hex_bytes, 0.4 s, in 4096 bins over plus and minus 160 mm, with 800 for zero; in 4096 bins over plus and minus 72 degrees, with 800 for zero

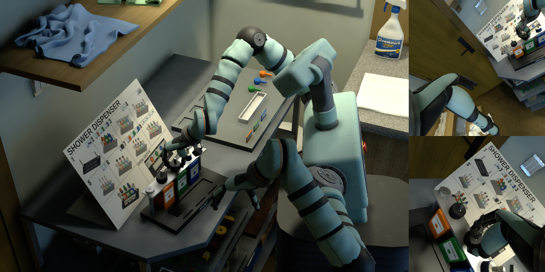R -117 1200 1400, -1 100 0, -95 -1 30, 25, tips 7 20 104, 21 56 105, 6 60 106. L 56 1015 1030, 0 100 0, 99 0 -15, 81, tips 13 10 103, 18 -89 104, 3 -90 105. Base. Camera 1329, -1 61 79, 100 2 0

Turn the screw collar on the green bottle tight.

7FB7FF7F78078038F1E0281B82E7ED8047E17F78008008008048017FE800800800000800800800800800800800800800800800800
